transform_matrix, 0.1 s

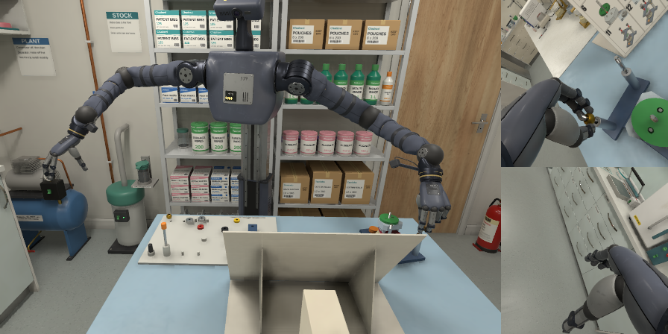R 475 -540 186, 0 0 -100, 91 -42 0, 96, tips 15 -12 123, 21 106 124, 4 106 125, -13 107 122, -28 104 102. L 307 678 119, 0 5 -100, -100 -6 0, 12, tips 14 -31 124, 24 -59 125, 6 -57 125, -10 -43 56, -22 -42 51. Base. Camera 1217 436 615, -88 -30 -37, -33 94 1
right matrix: 0.424 0.906 0.002 0.475 0.906 -0.424 -0.002 -0.540 -0.001 0.003 -1.000 0.186; gripper: 0.096; thumb: 0.015 -0.012 0.123; index: 0.021 0.106 0.124; middle: 0.004 0.106 0.125; ring: -0.013 0.107 0.122; little: -0.028 0.104 0.102
left matrix: 0.061 -0.998 -0.003 0.307 -0.997 -0.061 0.052 0.678 -0.053 -0.001 -0.999 0.119; gripper: 0.012; thumb: 0.014 -0.031 0.124; index: 0.024 -0.059 0.125; middle: 0.006 -0.057 0.125; ring: -0.010 -0.043 0.056; little: -0.022 -0.042 0.051
base: 0.000 0.000 0.000

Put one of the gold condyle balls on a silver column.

right matrix: 0.424 0.906 0.002 0.475 0.906 -0.424 -0.002 -0.541 -0.001 0.002 -1.000 0.185
left matrix: 0.061 -0.998 -0.002 0.307 -0.997 -0.061 0.053 0.677 -0.053 -0.001 -0.999 0.114; gripper: 0.000; thumb: 0.017 -0.043 0.121; index: 0.023 -0.054 0.123; middle: 0.006 -0.052 0.123; ring: -0.010 -0.044 0.055
